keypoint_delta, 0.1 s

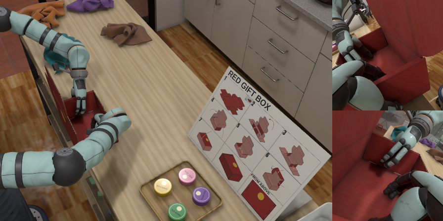R -250 1031 840, -35 94 -5, -28 -5 96, 47, tips 15 10 104, 18 69 106, 4 70 104. L -338 1021 951, -32 93 -20, -52 1 86, 31, tips 13 -21 105, 18 -63 106, 3 -67 105. Base. Camera 1897, 0 74 68, 100 0 0

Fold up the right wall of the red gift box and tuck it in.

R499511498498498504500499495t498501500m499499501 L503502500502498497491499511t500497500i500502500m500506500 B500500500
